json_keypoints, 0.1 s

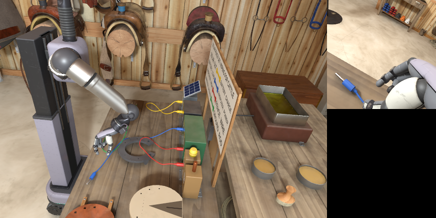R 322 -451 88, -1 -40 -91, -100 6 -1, 16, tips 13 20 105, 13 59 105, 5 37 62, -8 33 56. Base. Camera 563 -1122 759, -1 84 -54, 100 6 7
{"arm": {"points": [323.3, -402.7, 197.9, 339.7, -452.2, 88.3, 303.9, -450.1, 87.9], "thumb": [12.9, 19.6, 104.7], "index": [12.6, 59.5, 105.3], "middle": [5.3, 36.7, 62.0], "ring": [-8.4, 33.5, 55.8]}, "base": [0.0, 0.0, 0.000]}

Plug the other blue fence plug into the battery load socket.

{"arm": {"points": [311.5, -419.3, 175.4, 319.3, -475.5, 68.2, 284.0, -469.1, 68.2], "thumb": [12.8, 19.8, 104.7], "index": [12.5, 59.1, 105.3], "middle": [5.3, 37.0, 61.4], "ring": [-8.5, 33.5, 55.7]}, "base": [0.1, 0.1, 0.000]}
